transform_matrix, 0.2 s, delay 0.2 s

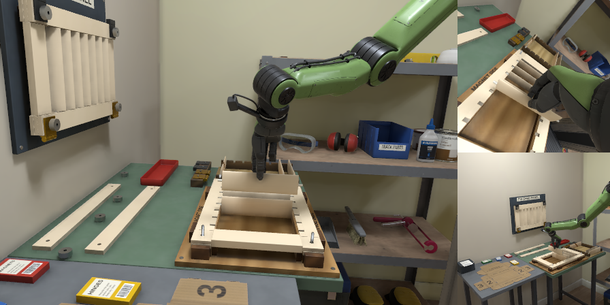R 435 -496 132, 7 5 -100, -81 -57 -9, 0, tips 15 40 124, 24 55 125, 7 55 125, -10 44 55. Base. Camera 1094 -77 364, -77 -60 -23, -62 78 4
matrix: 0.576 -0.814 0.073 0.435 -0.817 -0.574 0.053 -0.496 -0.001 -0.090 -0.996 0.132; gripper: 0.000; thumb: 0.015 0.040 0.124; index: 0.024 0.055 0.125; middle: 0.007 0.055 0.125; ring: -0.010 0.044 0.055
base: 0.000 0.000 0.000

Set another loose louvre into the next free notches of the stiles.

matrix: 0.572 -0.817 0.073 0.436 -0.820 -0.569 0.052 -0.496 -0.001 -0.090 -0.996 0.108; thumb: 0.016 0.057 0.117; index: 0.021 0.047 0.122; middle: 0.006 0.045 0.120
